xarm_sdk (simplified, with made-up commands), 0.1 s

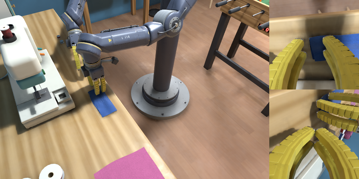R 705 -7 818, 42 66 -63, 33 53 78, 0. L 715 99 776, -2 -6 -100, 28 96 -7, 35. Camera 1055 633 1445, -49 -45 -75, -67 74 0
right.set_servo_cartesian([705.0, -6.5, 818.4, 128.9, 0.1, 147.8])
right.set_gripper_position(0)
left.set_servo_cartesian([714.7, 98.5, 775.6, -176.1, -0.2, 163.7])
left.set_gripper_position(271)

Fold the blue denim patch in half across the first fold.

right.set_servo_cartesian([705.0, -6.4, 818.5, 128.9, 0.0, 147.8])
left.set_servo_cartesian([714.7, 98.4, 769.2, -176.1, -0.2, 163.5])
left.set_gripper_position(261)
